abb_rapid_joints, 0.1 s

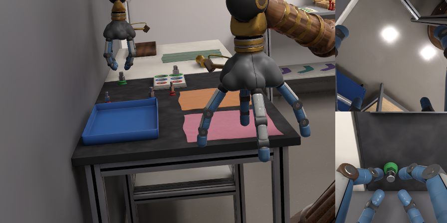R joints 40 57 -69 46 53 -77 -43, 829 -471 881, 7 1 -100, 70 71 5, 46, tips 0 -33 179, 33 0 179, 0 33 179, -33 0 179. L joints 28 6 9 108 -1 -114 53, 474 527 890, 0 0 -100, 0 -100 0, 195, tips 0 110 179, 110 0 179, 0 -110 179, -110 0 179. Torso joints 504. Base. Camera 643 1527 1255, 1 -96 -28, -100 2 -9
T_ROB_R: MoveAbsJ [40.3,57.4,-68.7,46.5,52.7,-77.1,-42.8], vmax, fine, tool0;
T_ROB_R: g_MoveTo 46.3;
T_ROB_R: Set_thumb [0.0,-33.1,178.7];
T_ROB_R: Set_index [33.3,-0.3,178.7];
T_ROB_R: Set_middle [0.0,32.8,178.7];
T_ROB_R: Set_ring [-32.5,-0.3,178.7];
T_ROB_L: MoveAbsJ [28.5,6.4,8.5,108.2,-1.0,-114.4,52.6], vmax, fine, tool0;
T_ROB_L: g_MoveTo 195.4;
T_ROB_L: Set_thumb [0.0,109.7,178.8];
T_ROB_L: Set_index [109.8,0.0,178.8];
T_ROB_L: Set_middle [0.0,-109.8,178.8];
T_ROB_L: Set_ring [-109.7,0.0,178.8];
Set_torso [504.1];
Set_base [0.0,0.0,0.0];

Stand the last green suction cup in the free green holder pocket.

T_ROB_R: MoveAbsJ [40.1,57.1,-68.8,46.1,52.1,-75.8,-42.8], vmax, fine, tool0;
T_ROB_R: g_MoveTo 46.5;
T_ROB_R: Set_thumb [0.0,-32.6,178.7];
T_ROB_R: Set_index [32.9,-0.9,177.9];
T_ROB_R: Set_middle [-0.2,32.7,179.0];
T_ROB_R: Set_ring [-32.8,-0.3,178.7];
T_ROB_L: MoveAbsJ [28.5,6.3,8.6,108.3,-0.9,-114.4,52.6], vmax, fine, tool0;
Set_base [0.0,-0.1,0.0];
